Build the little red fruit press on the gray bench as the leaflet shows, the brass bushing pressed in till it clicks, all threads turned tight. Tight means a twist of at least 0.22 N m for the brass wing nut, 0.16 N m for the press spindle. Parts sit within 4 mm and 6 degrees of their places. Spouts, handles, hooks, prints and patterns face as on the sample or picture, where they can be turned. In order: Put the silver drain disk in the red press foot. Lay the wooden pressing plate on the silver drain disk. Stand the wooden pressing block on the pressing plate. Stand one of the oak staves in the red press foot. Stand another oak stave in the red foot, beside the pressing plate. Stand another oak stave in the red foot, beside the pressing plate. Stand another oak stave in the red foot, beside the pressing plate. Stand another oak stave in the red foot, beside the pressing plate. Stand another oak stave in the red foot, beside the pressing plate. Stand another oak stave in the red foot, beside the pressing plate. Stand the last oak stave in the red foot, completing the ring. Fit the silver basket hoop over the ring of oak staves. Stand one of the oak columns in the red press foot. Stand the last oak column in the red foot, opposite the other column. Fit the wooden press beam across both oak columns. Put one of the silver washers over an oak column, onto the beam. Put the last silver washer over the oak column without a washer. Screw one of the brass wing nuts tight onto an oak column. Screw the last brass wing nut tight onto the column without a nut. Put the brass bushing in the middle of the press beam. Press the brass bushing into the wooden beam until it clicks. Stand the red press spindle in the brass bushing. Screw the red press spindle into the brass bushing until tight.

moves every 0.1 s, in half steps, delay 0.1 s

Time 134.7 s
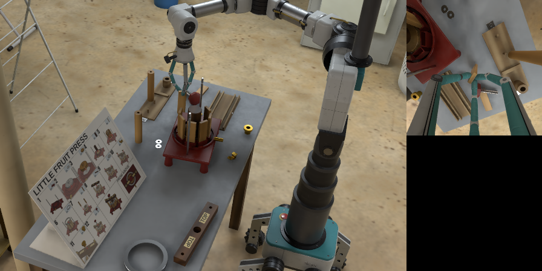C541 R503818680501600493478507597005t500486699i504504699m494504698e576742734

R500478497500502500500i491490495
R495458488500504500500t500511497m508493497
R490436474500508500500
R481416452500514500500
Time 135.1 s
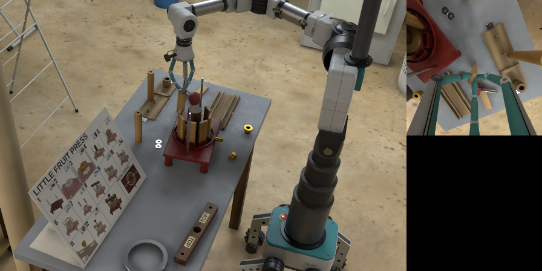C541 R503814679501600493480507598005t500486699i504504698m494504698e575740733

R475402428500520500500
R478394406500526500500i492489495m507492496
R489388391500530500500
R511390384500532500500
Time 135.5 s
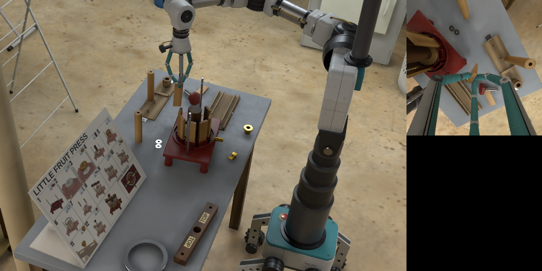C541 R499799668501600493491507599005t500486699i504504698m494504698e569732724

R534394387501532501500
R561402395500530500500
R582414411500528500500e505448487
R589432432500524500500i493489496m506493497e511458500
